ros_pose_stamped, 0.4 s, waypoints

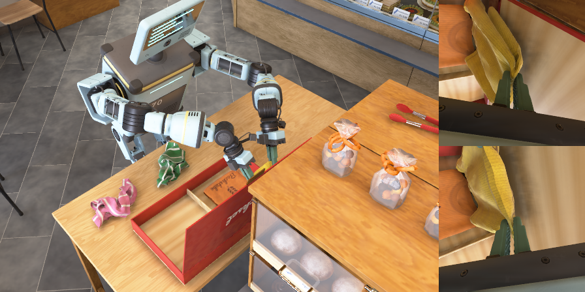R 713 -50 261, 49 17 -85, 87 0 50, 8. L 709 72 258, 49 -31 -82, 86 1 51, 7. Base. Camera 1422 -820 1433, -54 47 -69, 67 74 -2
right_pose: {position: {x: 0.7128, y: -0.0497, z: 0.2607}, orientation: {x: 0.665, y: 0.696, z: 0.240, w: 0.123}}
right_gripper: {position: 0.0075}
left_pose: {position: {x: 0.7089, y: 0.0724, z: 0.2577}, orientation: {x: 0.701, y: 0.646, z: 0.077, w: 0.292}}
left_gripper: {position: 0.0065}
base: {forward: 0.0000, left: 0.0000, turn_left: 0.000}

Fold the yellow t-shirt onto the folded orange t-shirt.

right_pose: {position: {x: 0.6965, y: -0.0501, z: 0.2430}, orientation: {x: 0.665, y: 0.696, z: 0.240, w: 0.123}}
right_gripper: {position: 0.0079}
left_pose: {position: {x: 0.6921, y: 0.0724, z: 0.2405}, orientation: {x: 0.700, y: 0.646, z: 0.078, w: 0.293}}
left_gripper: {position: 0.0040}
base: {forward: 0.0000, left: -0.0001, turn_left: 0.000}
